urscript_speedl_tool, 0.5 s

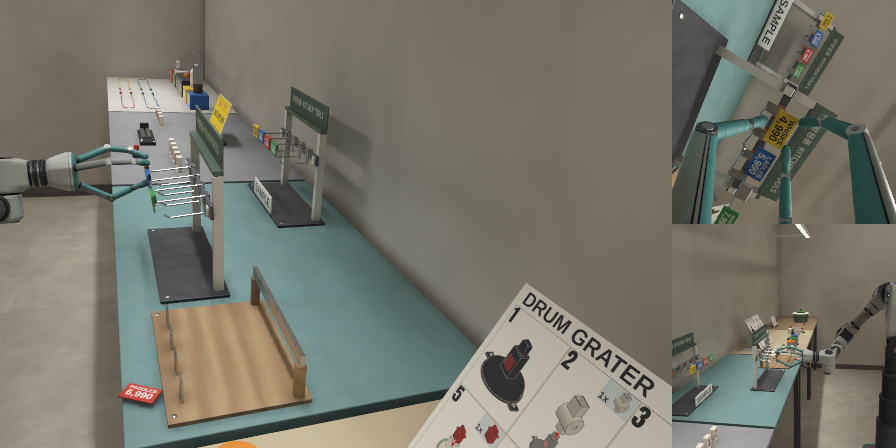R -411 391 1248, 93 -4 37, -3 -100 -2, 51, tips 0 -34 200, 26 17 198, -25 17 198. Base. Camera 589, 3 37 93, 100 -9 0

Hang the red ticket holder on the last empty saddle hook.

speedl(in_tool([-0.008, -0.001, -0.043, 0.02, 0.00, 0.02]), a=5)
rq_move(165)
set_thumb([0.000, -0.004, 0.000])
set_index([0.006, 0.001, 0.001])
set_middle([-0.009, 0.002, 0.001])
set_base([0.000, 0.000, 0.000])
